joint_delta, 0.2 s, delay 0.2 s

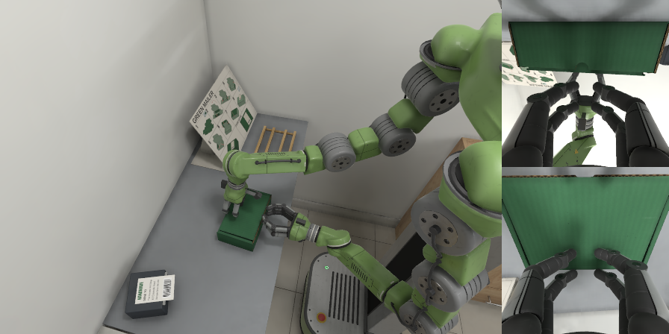R joints -23 17 43 36 34 -111 -27, 585 7 85, 10 0 -99, 7 100 0, 26, tips 18 -20 147, 18 21 146, -18 21 147, -18 -21 147. L joints -45 -24 -1 100 -97 -42 34, 455 27 106, 98 -18 -3, 18 98 0, 20, tips 18 18 147, 18 -17 147, -18 -17 146, -18 17 147. Torso joints 764. Base. Camera 366 562 1016, 17 -62 -77, -97 -26 -1

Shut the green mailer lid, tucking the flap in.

R499505479497487527489504t501499500i500502501m500500500r500500500 L490468503531511491495499t500499500i500500500m500499500r500500500 B500500500
